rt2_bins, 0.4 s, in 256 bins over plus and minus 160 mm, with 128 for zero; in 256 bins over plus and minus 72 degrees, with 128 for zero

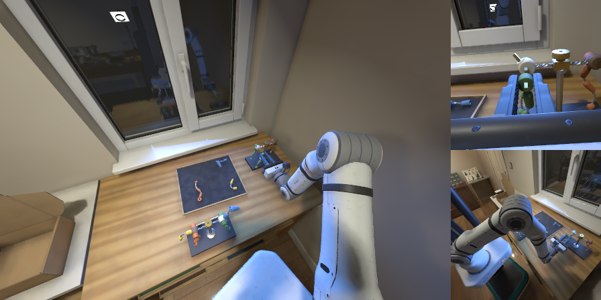R 463 499 934, 27 96 1, 96 -27 1, 18. Base. Head 52 47. Camera -27 213 1547, 42 53 -73, 78 -62 0

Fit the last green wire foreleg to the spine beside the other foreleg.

0 130 132 128 128 128 128 255 128 128 128 128 128
